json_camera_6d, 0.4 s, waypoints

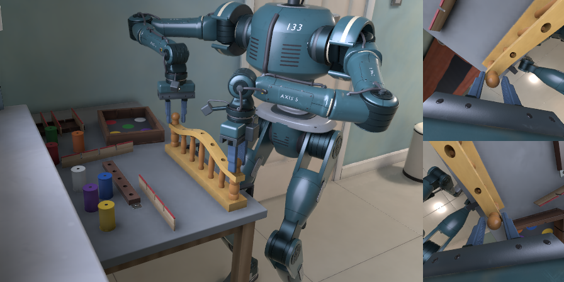R -114 -72 1298, -4 91 41, -96 7 -26, 36. L 64 56 1017, -4 91 42, 53 -34 78, 36. Base. Camera 586, 5 -91 -41
{"right": {"position": [-0.114, -0.072, 1.298], "rotation": [0.263, 0.404, -0.876, -0.964, 0.070, -0.257], "gripper": 0.036}, "left": {"position": [0.064, 0.056, 1.017], "rotation": [-0.847, -0.254, 0.468, 0.531, -0.340, 0.776], "gripper": 0.036}, "base": [0.000, 0.000, 0.000]}

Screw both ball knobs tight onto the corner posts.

{"right": {"position": [-0.114, -0.071, 1.298], "rotation": [0.317, 0.399, -0.860, -0.948, 0.093, -0.306], "gripper": 0.024}, "left": {"position": [0.064, 0.057, 1.017], "rotation": [-0.880, -0.232, 0.416, 0.474, -0.356, 0.805], "gripper": 0.024}, "base": [0.000, 0.000, 0.000]}
